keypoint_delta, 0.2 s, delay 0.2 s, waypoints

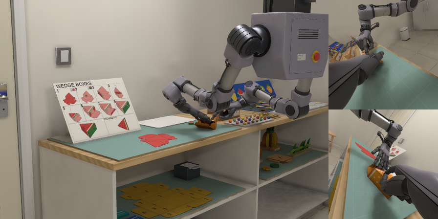R 315 461 2309, -38 92 -7, -90 -39 -18, 0, tips 33 78 95, 27 114 119, 5 40 64, -11 37 59, -27 36 54. L 154 463 2181, 13 98 -12, -83 4 -56, 30, tips 56 -104 74, 30 -143 97, 5 -154 102, -20 -145 98, -44 -122 85. Base. Camera 1297, 0 17 99, 100 0 0

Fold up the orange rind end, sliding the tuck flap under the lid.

R498503499504501500503501500t500500500i500497501m500500501r500500500l500500500 L513519514503499504495500499t500500500i500500500m500500500r500499500l500500500 B500500500
